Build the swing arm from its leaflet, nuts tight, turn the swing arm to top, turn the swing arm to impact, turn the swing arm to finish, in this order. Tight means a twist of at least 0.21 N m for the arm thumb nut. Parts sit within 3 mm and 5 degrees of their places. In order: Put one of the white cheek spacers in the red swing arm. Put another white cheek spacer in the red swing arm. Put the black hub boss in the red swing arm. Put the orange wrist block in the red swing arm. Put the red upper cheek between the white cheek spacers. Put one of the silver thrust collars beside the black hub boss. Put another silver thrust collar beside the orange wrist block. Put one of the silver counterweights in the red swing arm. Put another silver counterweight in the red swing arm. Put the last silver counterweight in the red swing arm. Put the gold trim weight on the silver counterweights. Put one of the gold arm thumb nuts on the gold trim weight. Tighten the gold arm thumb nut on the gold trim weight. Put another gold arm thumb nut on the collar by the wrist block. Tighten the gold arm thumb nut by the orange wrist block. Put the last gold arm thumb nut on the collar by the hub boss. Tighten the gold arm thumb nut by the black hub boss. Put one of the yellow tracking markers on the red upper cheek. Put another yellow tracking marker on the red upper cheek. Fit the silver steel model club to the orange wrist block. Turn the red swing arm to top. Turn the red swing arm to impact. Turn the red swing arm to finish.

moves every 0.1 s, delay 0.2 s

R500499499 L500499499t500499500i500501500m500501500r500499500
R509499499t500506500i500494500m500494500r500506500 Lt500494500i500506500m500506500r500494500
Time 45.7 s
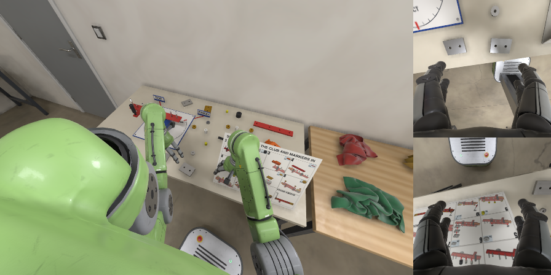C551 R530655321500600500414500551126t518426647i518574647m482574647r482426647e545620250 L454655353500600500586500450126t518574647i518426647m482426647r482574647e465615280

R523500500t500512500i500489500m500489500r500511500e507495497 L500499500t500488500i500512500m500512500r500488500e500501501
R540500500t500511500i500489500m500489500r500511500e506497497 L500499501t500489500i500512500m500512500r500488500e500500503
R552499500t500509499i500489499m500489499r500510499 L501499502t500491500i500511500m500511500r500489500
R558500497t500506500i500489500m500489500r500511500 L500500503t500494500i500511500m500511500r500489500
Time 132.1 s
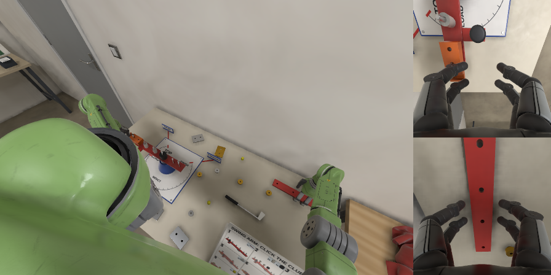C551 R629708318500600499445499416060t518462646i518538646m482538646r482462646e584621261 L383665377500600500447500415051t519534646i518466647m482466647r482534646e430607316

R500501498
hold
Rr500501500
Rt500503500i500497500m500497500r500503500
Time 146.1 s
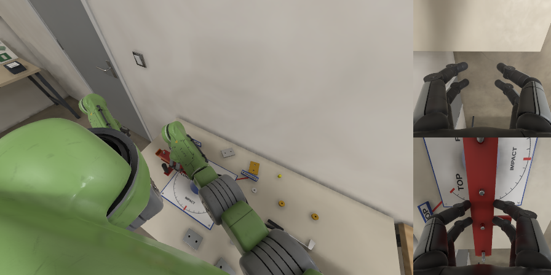C551 R470673346499600500449500414037t518474646i518527646m482527646r482474646e513599282 L384665377500600500447500415051t519534646i518466647m482466647r482534646e432607316

R501498497t500499500i500501500m500501500r500499500
Rt500499500i500502500m500502500r500499500
R501497498t500499500i500502500m500502500r500499500
R501490498t500495500i500505500m500505500r500495500
R501483498t500493500i500506500m500506500r500493500
R501477498
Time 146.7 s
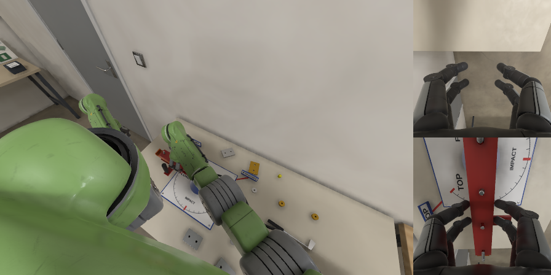C551 R470672346499600500449499414045t518470647i518531646m482531646r482470646e513599281 L384665377500600500447500415051t519534646i518466647m482466647r482534646e432607315

R501474498r500497500
R501476498
R501481498
R501490498
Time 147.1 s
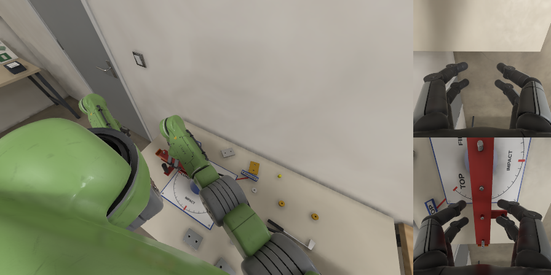C551 R470663346499600500448500414055t518464647i518536646m482535646r482464646e513598281 L384665377500600500447500415051t519534646i518466647m482466647r482534646e432607316

hold
hold
hold
Rt500498501i500502501m500502501r500498501
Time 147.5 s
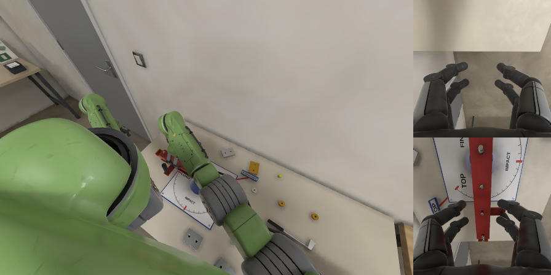C551 R471660346499600500449499414056t518464647i518536646m482536646r482464646e513596281 L384665377500600500447500415051t519534646i518466647m482466647r482534646e432607316

Rt500489503i500511503m500511503r500489503
Rt500477503i500524503m500525503r500475503
Rt500472500i500532500m500532500r500469500
Rt500477498i500527497m500527497r500473497
Rt500485498
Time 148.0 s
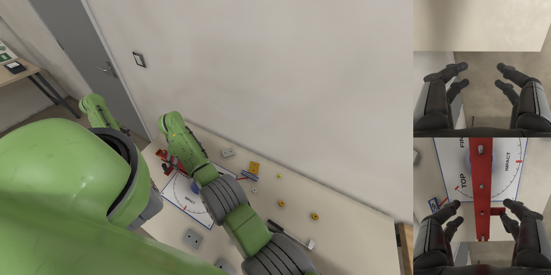C551 R470660346499600500449499414089t518447650i518552650m482553650r482447650e513596281 L384665377500600500447500415051t519534646i518466647m482466647r482534646e432607316

Rt500490498
hold
Rt500498499
R505499497500501500500t500507500i500494500m500494500r500506500
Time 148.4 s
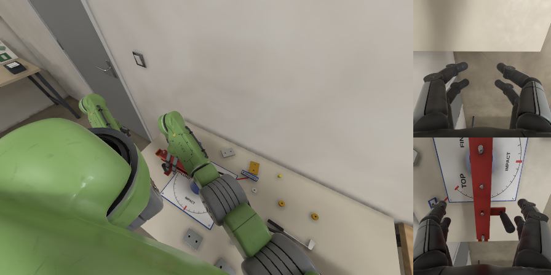C551 R471660346499600500449499414126t518426647i518573647m482573647r482427647e513596281 L384665377500600500447500415051t519534646i518466647m482466647r482534646e432607316

R514498495500504500500t500513500i500488500m500488500r500512500
R525498493500508499500t500512500i500488500m500488500r500512500
R535500492500512499500t500509500i500489500m500489500r500511500
R541502491500514500500t500506500i500489500m500489500r500511500
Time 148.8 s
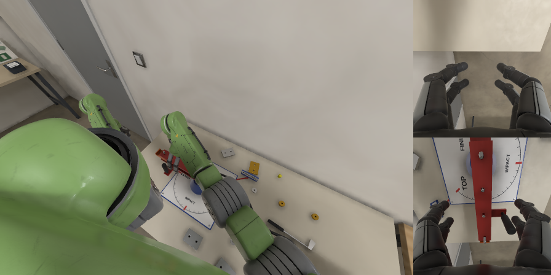C551 R474660345499600500445499416114t518435647i518564647m482565647r482436647e515598280 L384665377500600500447500415051t519534646i518466647m482466647r482534646e432607315

R544503491500515500500t500505500i500488500m500488500r500512500
R545503491499515499500t500505500i500489500m500489500r500511500e523512488 Le499500502
R545504491499516499500t500507499i500489496m500488496r500512496e522510488 Le499501502
R544507491499516499500t500508499i500488491m500488491r500512491
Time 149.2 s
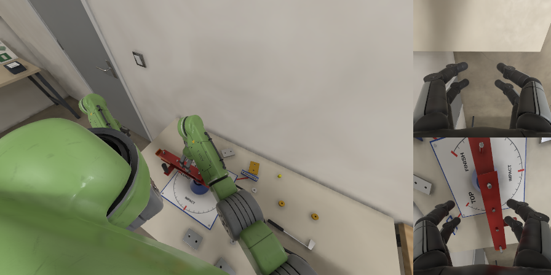C551 R490660343499600501430500429091t518443647i518551647m482551647r482449647e524606274 L384665377500600500447500415051t519534646i518466647m482466647r482534646e431607316

R543510491500515499500t500509500i500487486m500487486r500513486
R543511492500515499500t500509497i500488488m500489488r500511488
R543513491500515500500t500510493i500489492m500489492r500510492
R542515491499515500500t500509490i500491497m500491497r500509497
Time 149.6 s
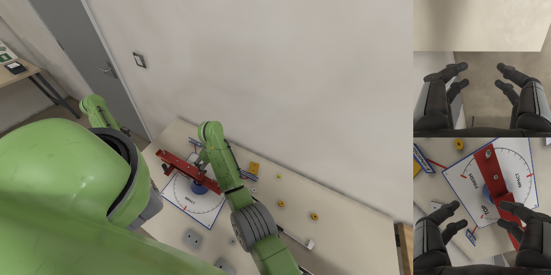C551 R510665339500600500415500448061t518455646i518532634m482533634r482468634e536614267 L383666377500600500447500415051t519534646i518466647m482466647r482534646e431608316

R541516492499514499500t500511487i500497499m500497499r500503499
R540517492500514499500t500511491i500497500m500497500r500504500
R539519492500514499500t500509495m500498500
R539521491500513500500t500506499
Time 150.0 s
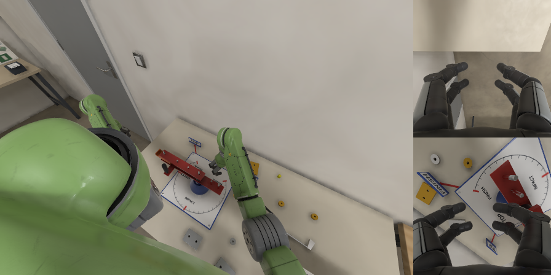C551 R527672337500600500406500467040t518469632i518525631m482526631r482474631e543620262 L383666377500600500447500415051t519534646i518466647m482466647r482534646e431608316

R539522492500513500500t500495503i500497499m500497499r500503499
R538522492500513499500t500503500i500499500m500499500r500501500
R538522492500513499500r500499500
R538522492500513499500m500501500r500499500
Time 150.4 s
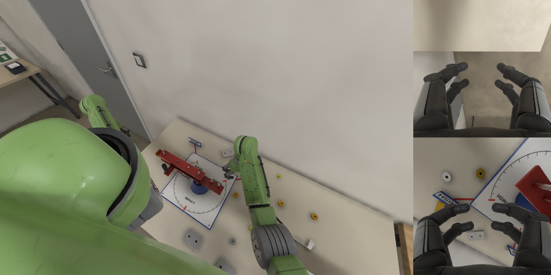C551 R543681334500600499401499485035t518471633i518523630m482523630r482478630e549625257 L383666377500600500447500415051t519534646i518466647m482466647r482534646e431608316

R538523492500513500500
R537523492501513500500
R535521493501513499500
R532519493500511499500
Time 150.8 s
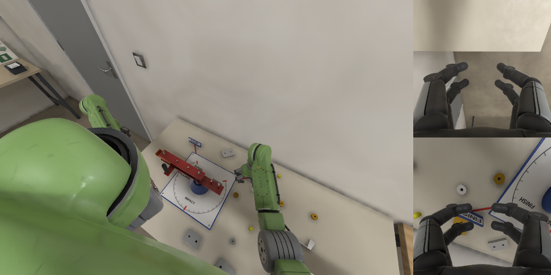C551 R556689332499600499400499501030t518477631i518523631m482523630r482477630e553628255 L383666377500600500447500415051t519534646i518466647m482466647r482534646e431608316

R528517494500509499500
R520516495501507500500
R511515496
R504511498500502499500
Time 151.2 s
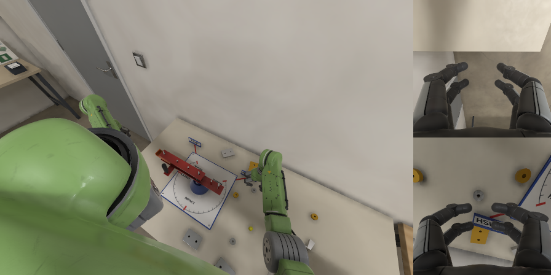C551 R569697330500600499401500517030t518477631i518523631m482524630r482477630e557630254 L383666377500600500447500415051t519534646i518466647m482466647r482534646e431608316

R502504499500501499500
hold
hold
hold
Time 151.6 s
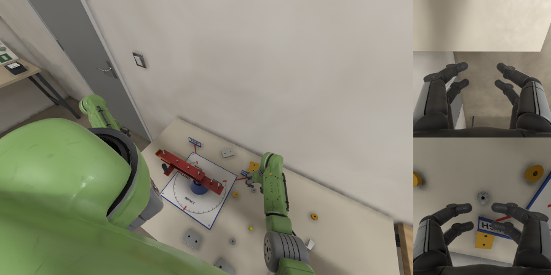C551 R571701329500600499402500519030t518477631i518523631m482524630r482477630e558631254 L383666377500600500447500415051t519534646i518466647m482466647r482534646e431608316

hold
R500500499
R500500500
R500500500
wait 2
R499509499
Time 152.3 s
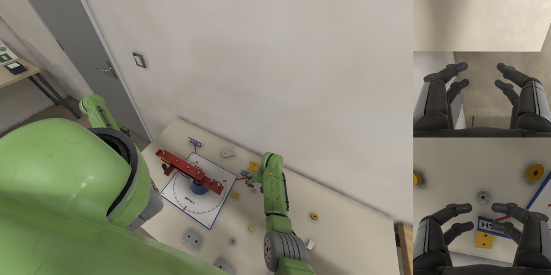C551 R571701330500600499402500519030t518477631i518523631m482524630r482477630e558631254 L383666377500600500447500415051t519534646i518466647m482466647r482534646e431608316

R498519500
R498523500
R500521500
R500517499
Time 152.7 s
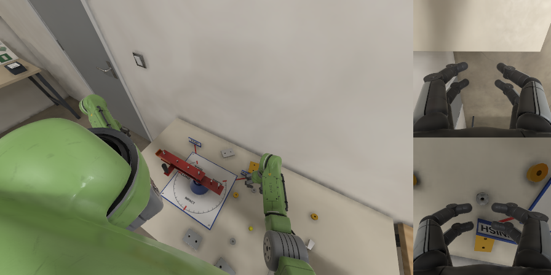C551 R570705330500600499402500519030t518477631i518523631m482524630r482477630e558632255 L383666377500600500447500415051t519534646i518466647m482466647r482534646e431608316

R500513498
hold
hold
R500499499
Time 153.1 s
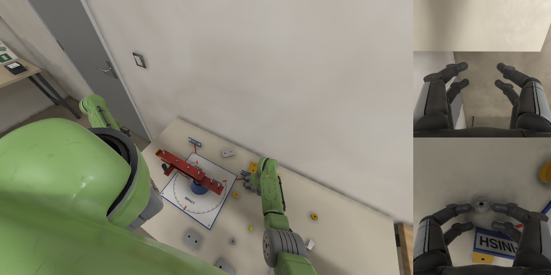C551 R570713330500600499402500519030t518477631i518523631m482524630r482477630e558632256 L383666377500600500447500415051t519534646i518466647m482466647r482534646e431608316

hold
Rt500502499i500497500m500497500r500503500
Rt500505499i500495500m500495500r500505500
Rt500504500i500495500
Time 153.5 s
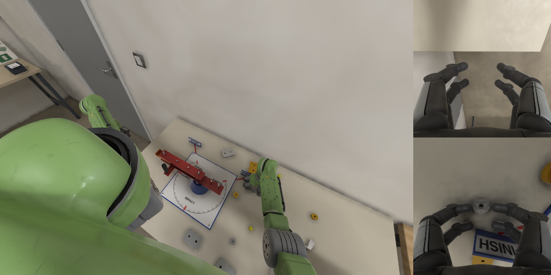C551 R570713330500600499402500519030t518477631i518523631m482523630r482477630e558633256 L383666377500600500447500415051t519534646i518466647m482466647r482534646e431608316

Rt500503500i500495500m500495500r500505500
Rt500498500i500500499m500495500r500505500
Ri500500499m500495500r500505500
Rm500495500r500505500
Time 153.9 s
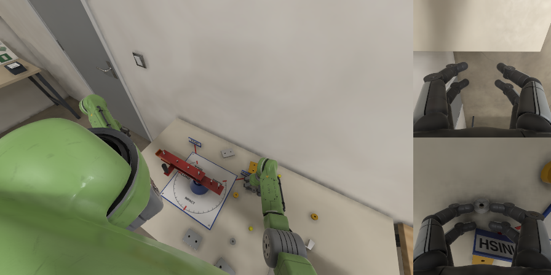C551 R570713330500600500402500519023t518480631i518519631m482517630r482483630e558633256 L383666377500600500447500415051t519534646i518466647m482466647r482534646e431608316

Rt500499500m500495500r500505500
Rm500495500r500505500
Rm500495500r500505500
Rm500495500r500505500
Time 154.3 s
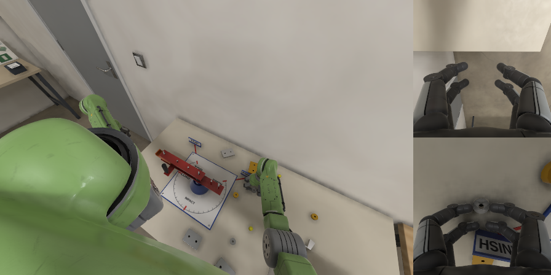C551 R570713330500600499402500519025t518478630i518519630m482512630r482488630e558633256 L383666377500600500447500415051t519534646i518466647m482466647r482534646e431608316

Rm500495500r500505500
Rt500503500m500499500r500501500
Rt500507499i500495499m500496498r500504498
Rt500505500i500498500m500497499r500503499
